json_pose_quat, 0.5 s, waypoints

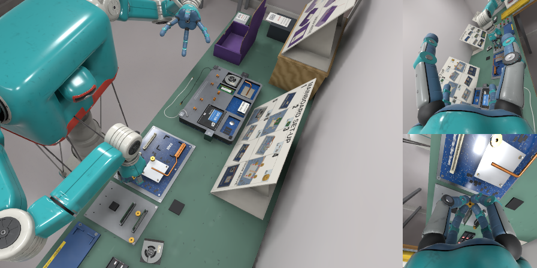R 393 -177 74, -1 -1 -100, 89 -46 0, 9, tips 0 -10 122, 11 0 123, 0 13 122, -12 0 123. L 380 231 315, 31 -95 -7, -95 -31 5, 126, tips 0 73 123, 73 0 123, 0 -73 123, -73 0 123. Base. Camera 661 -440 866, -14 53 -84, 92 37 8
{"right": {"position": [0.393, -0.177, 0.074], "rotation": [0.003, 0.854, 0.521, -0.006], "gripper": 0.009, "thumb": [0.000, -0.010, 0.122], "index": [0.011, 0.000, 0.123], "middle": [0.000, 0.013, 0.122], "ring": [-0.012, 0.000, 0.123]}, "left": {"position": [0.380, 0.231, 0.315], "rotation": [0.413, 0.602, -0.416, 0.543], "gripper": 0.126, "thumb": [0.000, 0.073, 0.123], "index": [0.073, 0.000, 0.123], "middle": [0.000, -0.073, 0.123], "ring": [-0.073, 0.000, 0.123]}, "base": [0.000, 0.000, 0.000]}

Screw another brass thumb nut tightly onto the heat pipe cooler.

{"right": {"position": [0.431, -0.153, 0.069], "rotation": [0.004, 0.567, 0.823, -0.001], "gripper": 0.000, "thumb": [0.000, 0.002, 0.115], "index": [-0.009, 0.000, 0.111], "middle": [0.000, -0.005, 0.112], "ring": [0.008, 0.000, 0.111]}}
